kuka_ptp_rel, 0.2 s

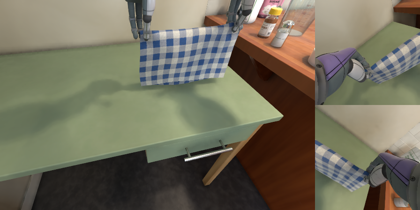R joints 142 32 -85 61 88 -74 11, 700 -179 1001, -4 -2 -100, 94 33 -4, 0, tips 16 44 122, 20 59 125, 4 57 125, -12 53 122. L joints 150 27 -93 89 77 -92 77, 611 81 1002, -4 0 -100, -96 -29 4, 2, tips 16 -42 123, 21 -58 125, 4 -58 125, -12 -54 122. Torso joints 264. Base. Head 6 46. Camera 208 8 1147, 69 7 -72, 10 -100 0

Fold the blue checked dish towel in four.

R: PTP_REL {A1 0.87, A2 2.03, A3 0.37, A4 5.06, A5 -0.36, A6 -1.25, A7 3.18}
L: PTP_REL {A1 0.95, A2 1.78, A3 0.95, A4 3.44, A5 0.85, A6 -1.69, A7 1.31}
L: GRIP(0.0)
